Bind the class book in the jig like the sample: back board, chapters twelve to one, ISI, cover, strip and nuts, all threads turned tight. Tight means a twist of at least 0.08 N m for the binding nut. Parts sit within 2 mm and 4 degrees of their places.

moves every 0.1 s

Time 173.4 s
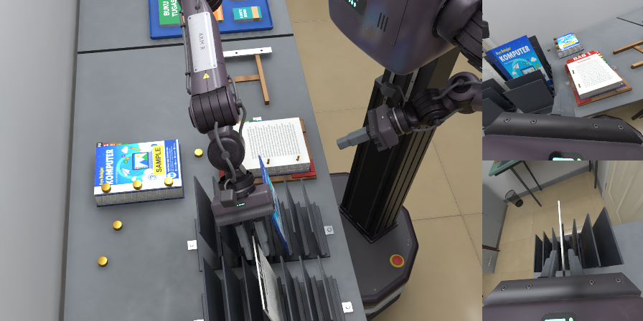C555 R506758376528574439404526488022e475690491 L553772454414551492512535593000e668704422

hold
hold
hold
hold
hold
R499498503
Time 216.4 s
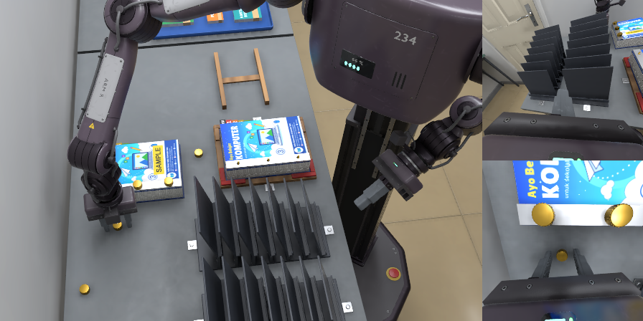C555 R423813423500600500598500522042e445695475 L559772412425551457473536589000e678704430

R501499500500500500460
R501499500500500500460
R501499500
R501499500500500500461
hold
R501498501
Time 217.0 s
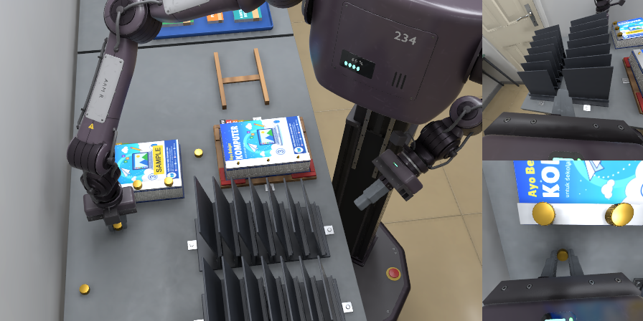C555 R423813423500600500598500522020e445695474 L559772412425551457473536589000e678704430

R501492500
R501485500
R501483500
R501484501
R501490500
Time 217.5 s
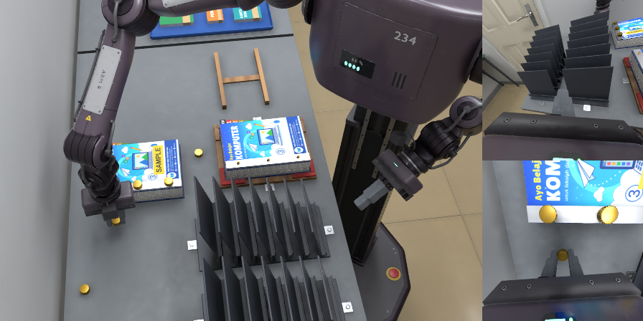C555 R423807423500600500598500522020e444691477 L559772412425551457473536589000e678704430

hold
hold
hold
R507492500500497500500
R514484499500494500500
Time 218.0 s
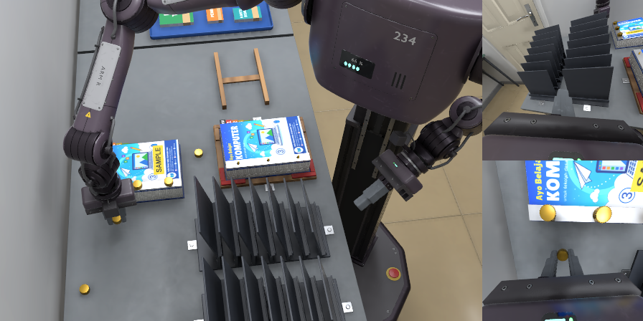C555 R425804422500600500597500525020e444691478 L559772412425551457473536589000e678704430

R523472497499491500500
R531463496500487500500
R535459496500485500500
R536458496500484500500
R536457496500484500500
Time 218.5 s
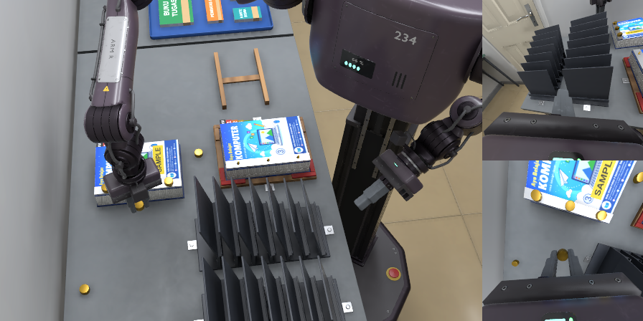C555 R442784420500600499587501549020e443683486 L560772412425551457473536589000e678704430

R536457496501484500500
R536458495501484499500
R537459495500484499500
R539465495500483500500e497490491
R541474495500482500500e497490482
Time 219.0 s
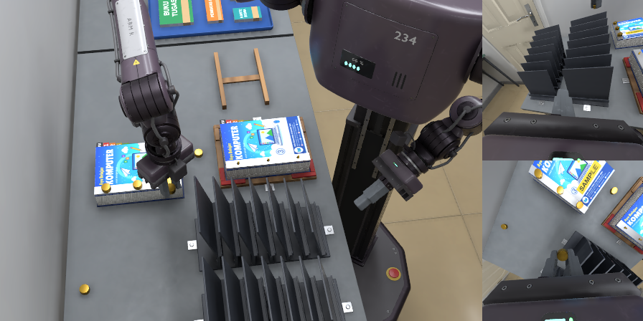C555 R462763417499600499567501574020e442677486 L559772412425551457473536589000e678704430

R542485495501482500500e496492477
R543495495501482499500e497494472
R543500494500481499500e498493469
R543501494500481500500e499490464
R543501495500481500500e502489459
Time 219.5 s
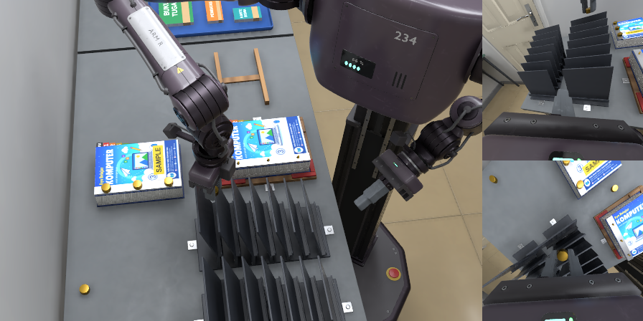C555 R485761414500600500537500593020e441673470 L559772412425551457473535589000e678704430

R543501495500481500500e504487456
R543502496500482500500e509486454 Le500500501
R542502495500482499500e513484453
R541502496500481499500e517491454
R539502496500483500500
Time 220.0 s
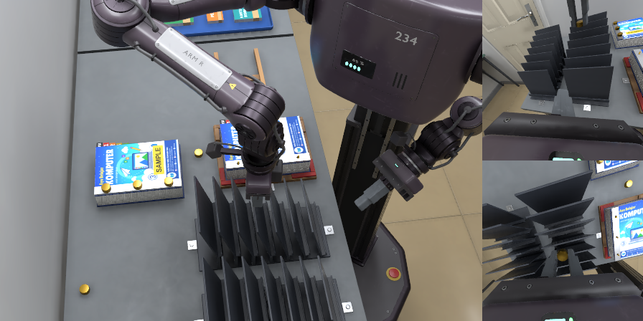C555 R508762411500600500502500600020e446666444 L560772412425551457473535589000e678704431

R530501497499487500500
R519500498499492500500
R509500500500496499500
hold
hold
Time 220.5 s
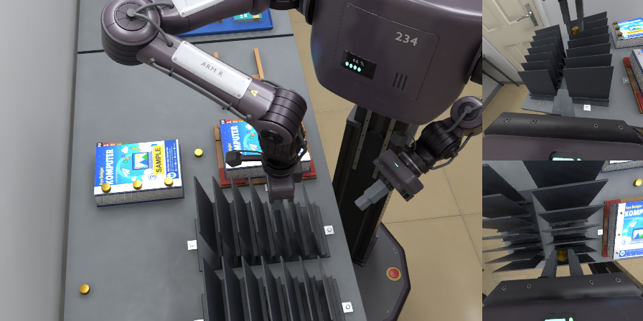C555 R515763409500600500491500600020e451667434 L560772412425551457473535589000e678704430

hold
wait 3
R500500502
hold
hold
hold
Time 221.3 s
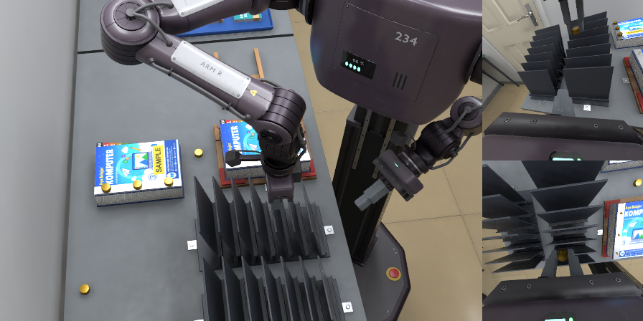C555 R515763410501600500491500600020e451668435 L560772412425551457473535589000e678704430

B499499496
B497496485
B494492469
B490488454
B488485443
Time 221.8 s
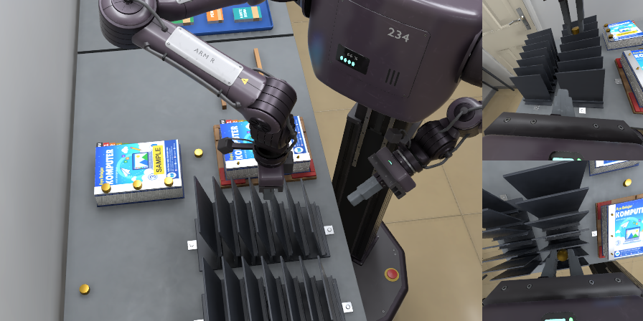C555 R510763418500600500500500600020e448667449 L555772417422551464480535592000e674704425

B486483435
B485483432
B486483434
B487485439
B489487448
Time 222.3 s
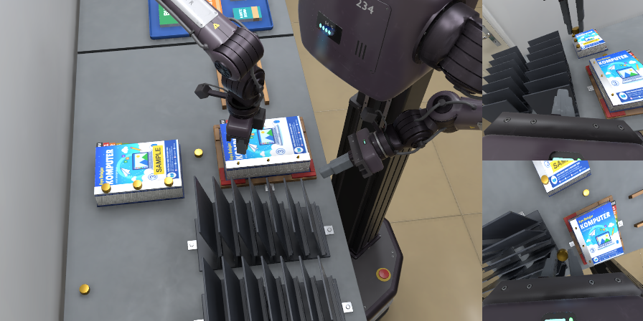C555 R498763448501600500524500597020e446667492 L541772435415551484504536593000e659704413

B492490460
B495494475
hold
hold
B500500500
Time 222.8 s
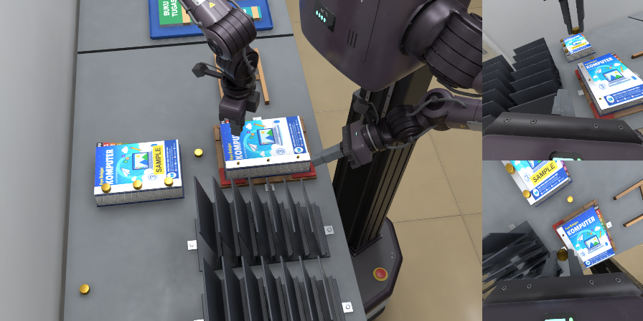C555 R496763457501600500532500595020e448668506 L537772441414551491511536593000e653704410

R501502500500498500500
R501506502500495500500
R501513503500491500500
R500518501499487500500
R500520500499485501500
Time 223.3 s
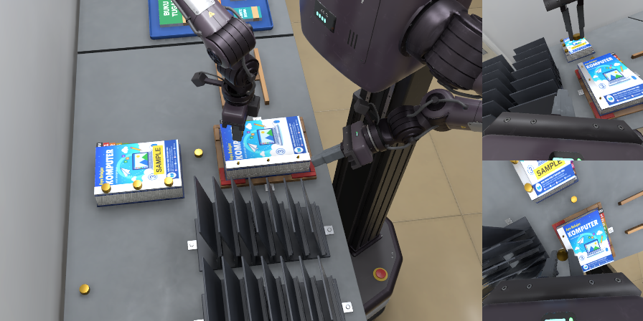C555 R496768458501600500519500598020e448670505 L538772441414551491512535593000e653704410

R500521500500485501500
R501522501500484500500
R501522500500484500500
R501521501500485501500
R501519501500486501500
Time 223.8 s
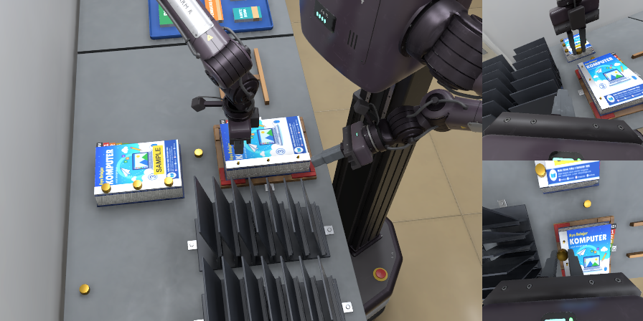C555 R496781457500600500490500599020e449677502 L538772441414551491512535593000e653704410

R501516500500490500500
R501512500500495500500e500504497
R501506501e500501498
Re499499500
hold
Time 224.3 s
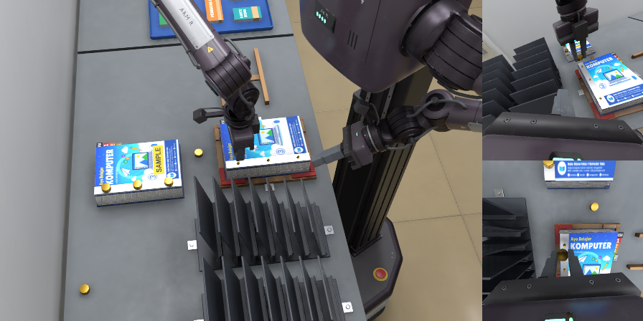C555 R496786457500600500480500598020e449679500 L538772441414551491512535593000e653704410

hold
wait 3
R500507503
R500515504
R500518504
R501518502
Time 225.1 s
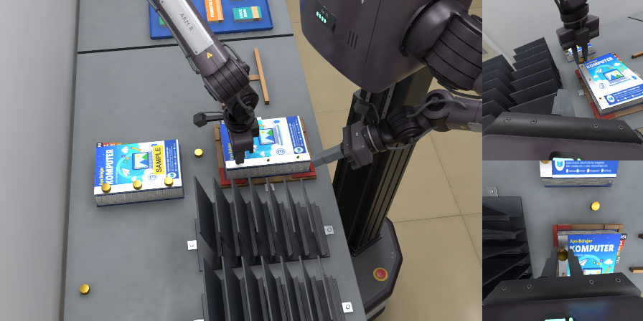C555 R496791458500600501480499598020e450682500 L538772441414551491512535593000e653704410

R501513501
R501507500
R500504500
R500503501
hold
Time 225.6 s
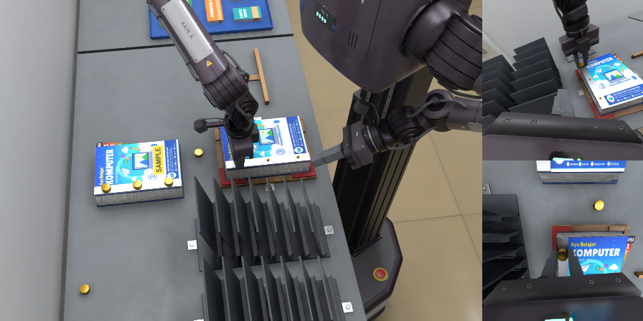C555 R496796458500600500480500598020e450685500 L538772441414551491512535593000e653704410

R501501501
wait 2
R500501501499521500500
R500501501499542500500e500509510
R500501501500549500500
R500501501500549500500
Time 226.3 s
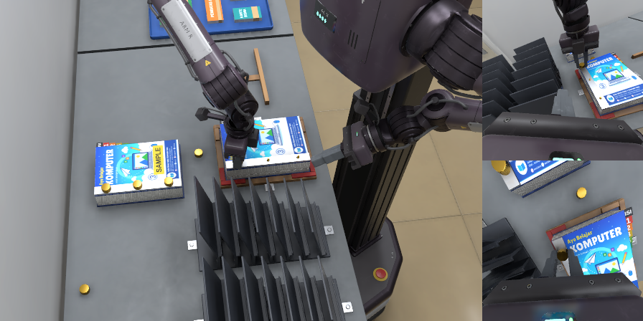C555 R496796458500600500528500596020e451688503 L538772441414551491512535593000e653704410

R500501501500550500500
R500501501500550500500
R500501501500550500500e502511509
R500501501500550500500
R500501501500550500500
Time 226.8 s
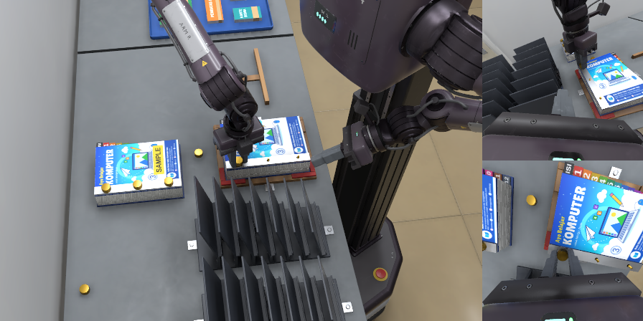C555 R496796458500600501594500534020e452695509 L538772441414551491512535593000e653704410

R500501501500551500500e503510510
R500501501500551500500
R500501501500550500500
R500501501499550500500
R500501501499546500500e503507508
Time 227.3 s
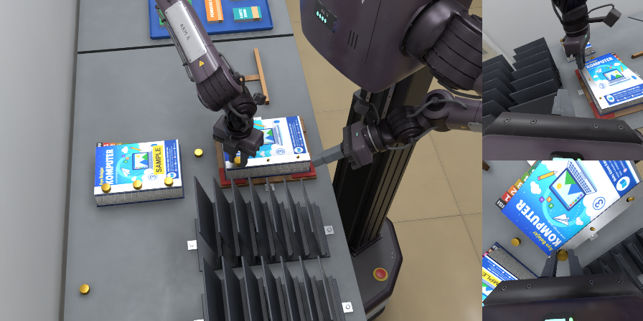C555 R496796458500600500582500443020e454701514 L538772441414551491512535593000e653704410

R500501502500529500500
hold
hold
hold
R500501501500501500510
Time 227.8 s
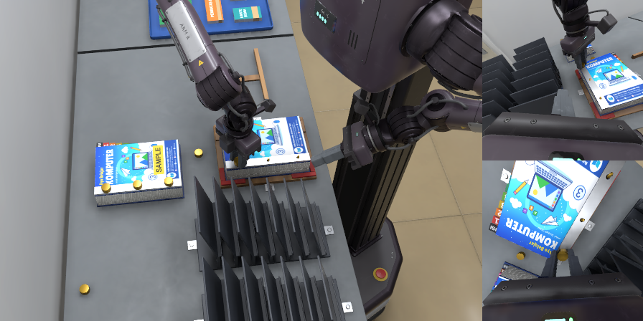C555 R496796458500600500565500424020e455702515 L538772441414551491512535593000e653704410

hold
hold
hold
hold
hold
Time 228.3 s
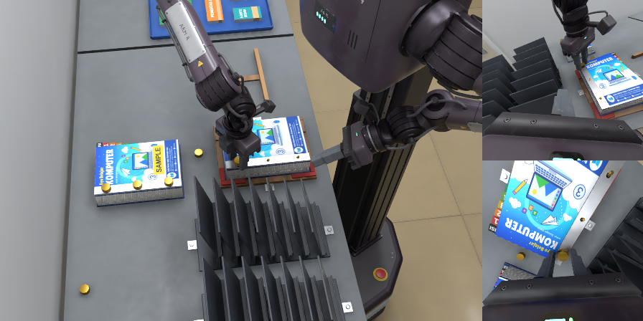C555 R495797458500600500565500424030e455702515 L537772441414551491512535593000e653704410

R501499501500496500500
R501499501500477500500
R500499501500457500500
R500499501500448500500
R501500501500446500500e495488490
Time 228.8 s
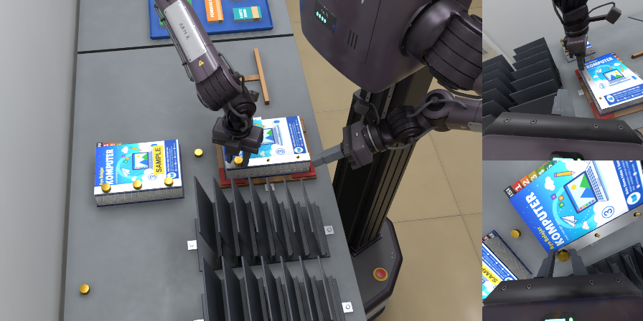C555 R495796458500600500598500479030e454700513 L538772441414551491512535593000e653704410

R501500500500446500500
R501499500500446500500
R500499501500446500500e496487490
R500499501500446500500
R501499501500447500500e497486488
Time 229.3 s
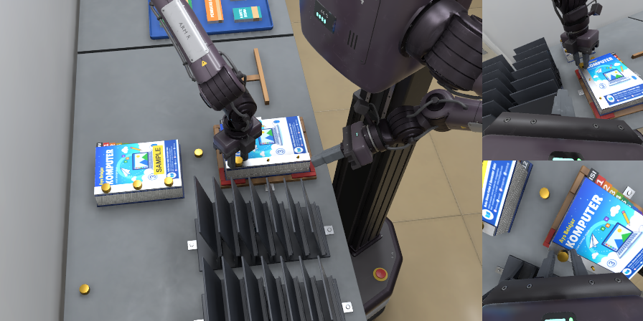C555 R496796458500600501569499573030e451693507 L538772441414551491512535593000e653704410

R501500501500447500500
R501500500500446500500
R501499501500446500500e498485488
R500499501499446500500
R500499501500446500500
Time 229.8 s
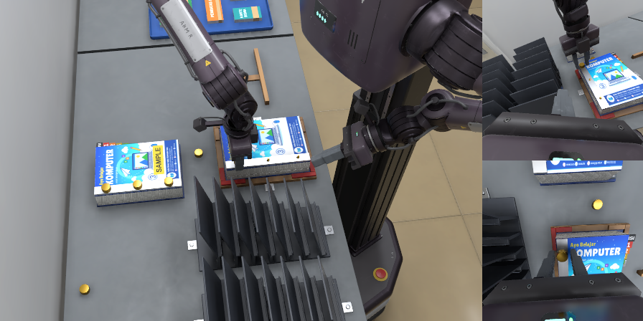C555 R495796458500600500473500596030e450685501 L538772441414551491512535593000e653704410

R501499501500446500500e500494494
R501499500500447500500e499500501
R501500500500447500500e500501500
R500500501500446500500e500502502
R500499501500446500500
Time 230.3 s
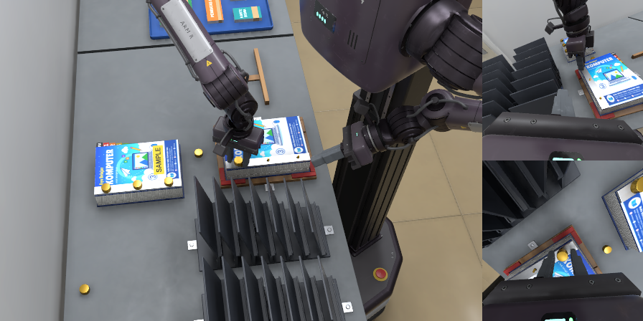C555 R496796458500600500404500527030e450684499 L538772441414551491512535593000e653704410

R500499501500446500500e500498499
R501499500499446500500e500499501
R501500501500446500500e500501501
R500499501500446500500e501502501
R501500501500447500500e500500500
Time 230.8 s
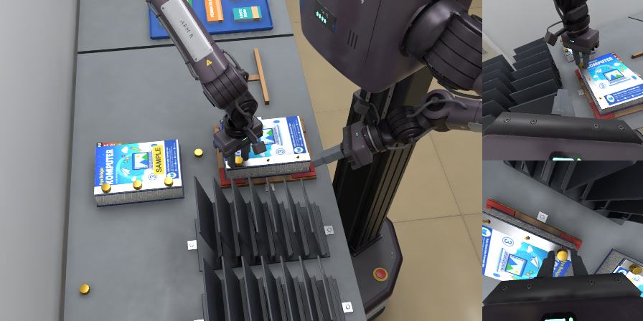C555 R496796458500600500427500432030e450683499 L538772441414551491512535593000e653704410

R501500501500447500500e500501501
R501499501500446500500
R500499501500446500500
R500499500500450500500
R501500500500469500500
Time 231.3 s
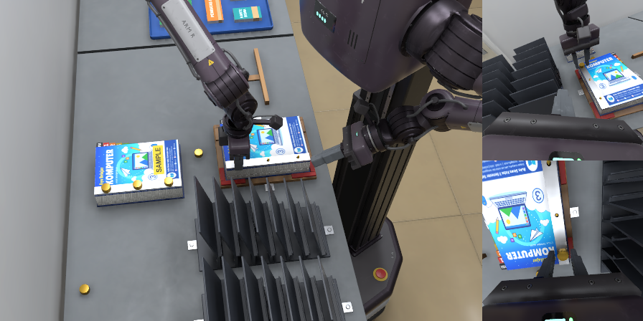C555 R496796458500600500513500401030e451679495 L538772441414551491512535593000e653704410

R501500501500489500500
hold
hold
hold
hold
R501499500500500500470
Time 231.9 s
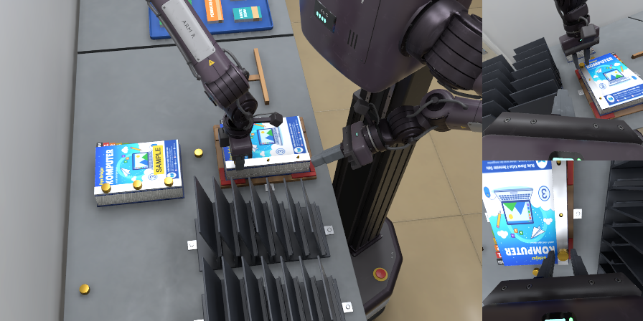C555 R496796458500600500517500402030e451679495 L538772441414551491512535593000e653704410

hold
hold
R500500501
hold
hold
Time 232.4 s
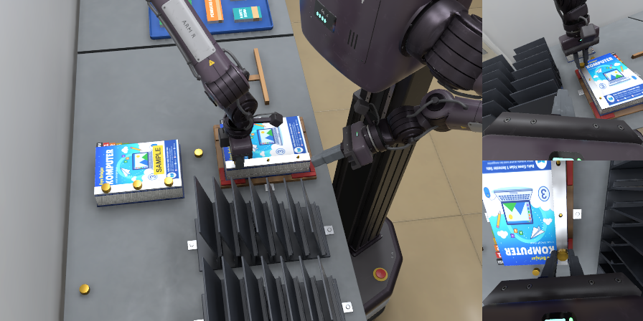C555 R496796458500600500517500402021e451679495 L538772441414551491512535593000e653704410

R500500501500512500500
R500500501500534500500
R500500501500549500500
R500500501500553500500
R500500501500554500500
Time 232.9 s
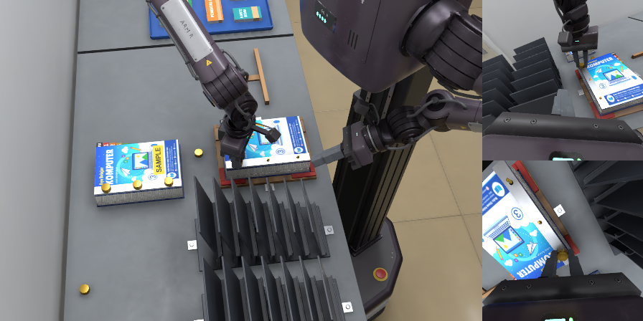C555 R496796458500600500455500411021e450684500 L538772441414551491512535593000e653704410

R500500501500554500500
R500500501500554500500
R500500501500554500500
R500500501500554500500
R500500501500553500500
